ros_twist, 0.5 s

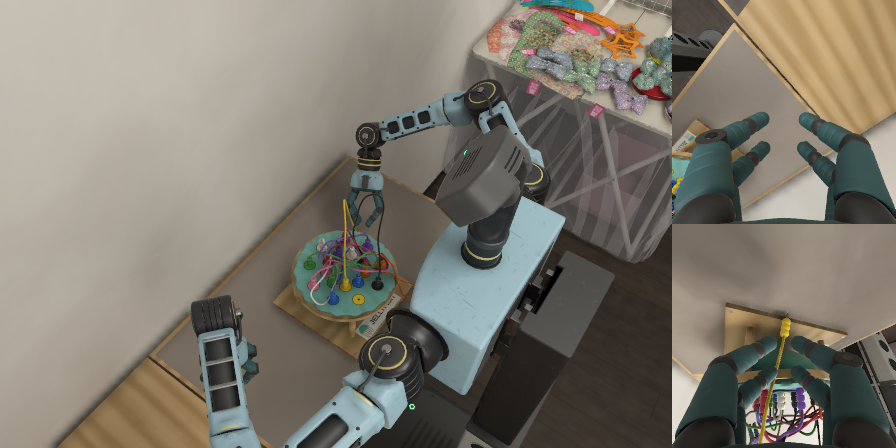R 427 -221 97, -30 55 -78, -90 -42 5, 14, tips 19 -15 131, 19 15 131, -19 15 131, -19 -15 131. L 363 337 230, 0 0 -100, 68 73 0, 30, tips 18 23 131, 19 -23 131, -19 -23 131, -19 23 131. Base. Camera -99 628 1360, 36 -50 -79, -81 -59 0

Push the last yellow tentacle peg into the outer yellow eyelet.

right_twist: {linear: {x: -0.006, y: 0.008, z: -0.018}, angular: {x: 0.01, y: 0.02, z: -0.02}}
right_gripper: {position: 0.014}
right_thumb: {thumb_x: 0.000, thumb_y: 0.000, thumb_z: 0.000}
right_index: {index_x: 0.000, index_y: 0.000, index_z: 0.000}
right_middle: {middle_x: 0.000, middle_y: 0.000, middle_z: 0.000}
right_ring: {ring_x: 0.000, ring_y: 0.000, ring_z: 0.000}
left_twist: {linear: {x: 0.000, y: 0.000, z: 0.000}, angular: {x: 0.00, y: 0.00, z: 0.00}}
left_gripper: {position: 0.030}
left_thumb: {thumb_x: 0.000, thumb_y: 0.000, thumb_z: 0.000}
left_index: {index_x: 0.000, index_y: 0.000, index_z: 0.000}
left_middle: {middle_x: 0.000, middle_y: 0.000, middle_z: 0.000}
left_ring: {ring_x: 0.000, ring_y: 0.000, ring_z: 0.000}
cmd_vel: {linear: {x: 0.000, y: 0.000}, angular: {z: 0.000}}
